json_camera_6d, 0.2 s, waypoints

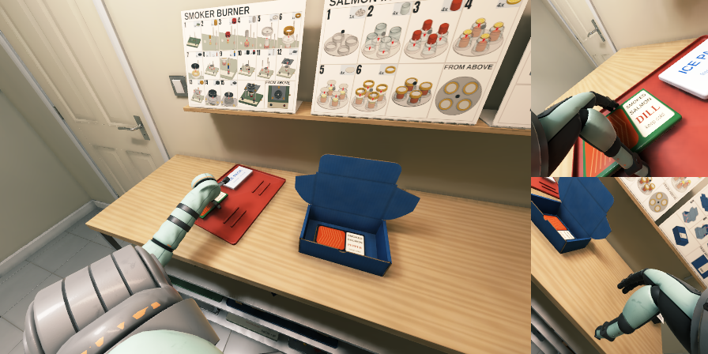R 479 233 228, 7 74 67, 25 -66 71, 70, tips 13 -2 104, 18 80 106, 4 80 105. L -230 102 789, 17 61 77, 84 32 -44, 81, tips 13 17 100, 18 -90 104, 3 -95 103. Base. Head 43 34. Camera 570, -6 -79 -61
{"right": {"position": [0.479, 0.233, 0.228], "rotation": [-0.966, -0.117, 0.232, 0.250, -0.659, 0.709], "gripper": 0.070, "thumb": [0.013, -0.002, 0.104], "index": [0.018, 0.080, 0.106], "middle": [0.004, 0.080, 0.105]}, "left": {"position": [-0.230, 0.102, 0.789], "rotation": [0.518, -0.723, 0.457, 0.837, 0.320, -0.443], "gripper": 0.081, "thumb": [0.013, 0.017, 0.100], "index": [0.018, -0.090, 0.104], "middle": [0.003, -0.095, 0.103]}, "base": [0.000, 0.000, 0.000], "head": [0.758, 0.600]}

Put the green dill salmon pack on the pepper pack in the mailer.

{"right": {"position": [0.479, 0.233, 0.228], "rotation": [-0.969, -0.103, 0.226, 0.237, -0.661, 0.712], "gripper": 0.070, "thumb": [0.013, -0.002, 0.104], "index": [0.017, 0.081, 0.106], "middle": [0.004, 0.081, 0.105]}, "left": {"position": [-0.230, 0.102, 0.789], "rotation": [0.518, -0.723, 0.457, 0.837, 0.319, -0.444], "gripper": 0.075, "thumb": [0.013, 0.005, 0.104], "index": [0.018, -0.082, 0.106], "middle": [0.003, -0.082, 0.106]}, "base": [0.000, 0.000, 0.000], "head": [0.758, 0.599]}
